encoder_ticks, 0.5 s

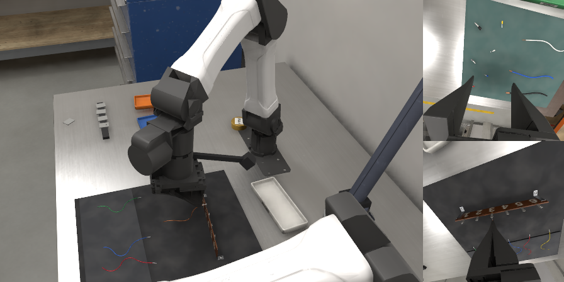R joints 36 10 108 60 92 42, 278 -111 58, 5 0 -100, 11 99 1, 0. L joints 0 29 73 83 89 0, 397 296 105, -8 -3 -100, 0 100 -3, 75. Camera 433 492 697, -23 -76 -61, -96 29 0
2459,2160,3276,2729,3092,2527,0,2048,2379,2874,2990,3056,2046,75

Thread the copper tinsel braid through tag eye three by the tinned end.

2469,2159,3276,2742,3092,2531,0,2048,2379,2874,2990,3056,2046,75
